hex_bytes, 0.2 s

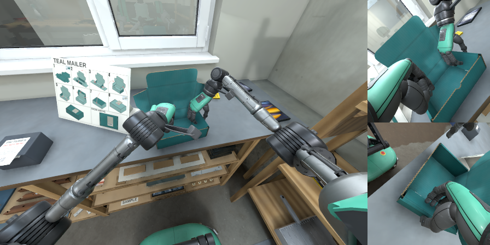R 94 422 437, 17 98 5, -92 17 -35, 31, tips 15 25 124, 21 70 125, 4 71 125, -13 68 121, -28 70 109. L -38 337 321, 3 94 33, -13 34 -93, 0, tips 21 -44 80, 18 -45 123, 6 -43 75, -10 -41 66, -22 -39 60. Base. Head -12 36. Camera 1261, 2 71 70, 100 -3 0

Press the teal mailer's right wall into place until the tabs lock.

81B79F63B6F18298E3CC78018267F38007E57F58057E87F58007E88007FF7E8800800800800800800800FFF800800800800800800800800800800800800800800800800800800800800
